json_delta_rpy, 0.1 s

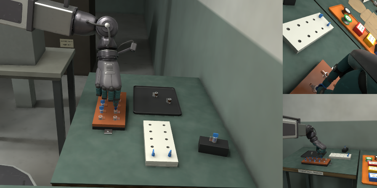R 599 -222 61, 1 13 -99, -9 -99 -13, 0, tips 23 39 122, 22 54 120, 6 29 74, -7 27 66, -18 29 66. Base. Camera 449 -970 495, 27 84 -46, 96 -28 7

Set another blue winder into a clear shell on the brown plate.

{"arm": {"position": {"x": 0.0, "y": 0.1, "z": -3.4}}}
